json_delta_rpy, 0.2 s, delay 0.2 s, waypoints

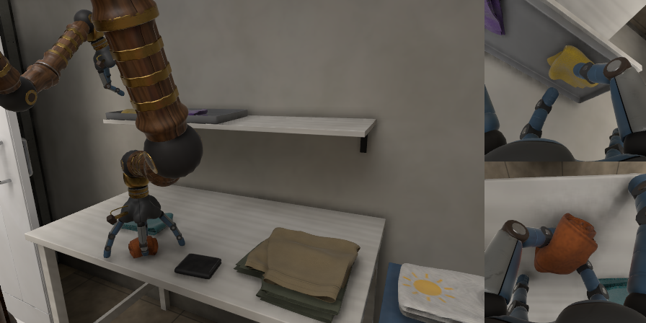R 471 102 21, 0 0 -100, 73 68 0, 25, tips 0 -24 176, 116 0 177, 0 20 175, -116 0 177. L 805 453 516, 45 -12 -89, -85 23 -47, 40, tips 0 30 179, 146 0 157, 0 -30 179, -146 0 157. Base. Camera -216 -629 545, 85 45 -25, 46 -89 -3

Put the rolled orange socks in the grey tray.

{"right": {"position": {"x": 0.1, "y": 0.2, "z": 15.2}, "rotation": {"roll": 0.3, "pitch": -0.1, "yaw": 0.1}, "grip": 0.11, "thumb": {"thumb_x": 0.0, "thumb_y": 1.2, "thumb_z": -0.5}, "index": {"index_x": -0.1, "index_y": 0.0, "index_z": 0.3}, "middle": {"middle_x": 0.1, "middle_y": -1.1, "middle_z": -1.2}, "ring": {"ring_x": 0.4, "ring_y": 0.0, "ring_z": 0.2}}, "left": {"position": {"x": 0.0, "y": 0.1, "z": 0.3}, "rotation": {"roll": 0.2, "pitch": 0.2, "yaw": -0.8}, "thumb": {"thumb_x": 0.0, "thumb_y": 0.5, "thumb_z": -0.5}, "index": {"index_x": 0.0, "index_y": 0.0, "index_z": 0.1}, "middle": {"middle_x": 0.0, "middle_y": 0.1, "middle_z": 0.0}, "ring": {"ring_x": -0.1, "ring_y": 0.0, "ring_z": 0.0}}, "base": {"forward": -0.1, "left": 0.3, "turn_left": 0.0}}
